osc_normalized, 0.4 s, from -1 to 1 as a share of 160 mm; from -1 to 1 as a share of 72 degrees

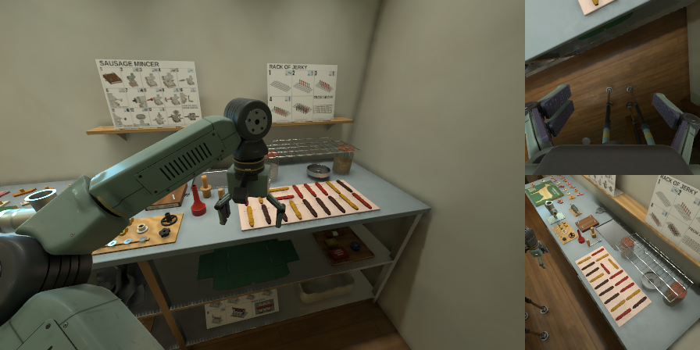R 565 98 199, 0 0 -100, 0 -100 0, 120. Base. Head 10 27. Camera 245 16 500, 88 15 -46, 17 -99 0

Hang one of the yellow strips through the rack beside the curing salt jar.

[0.000, 0.000, 0.000, 0.000, 0.000, 0.000, -1.00, 0.382, -0.342, 0.051, 0.000, 0.000]
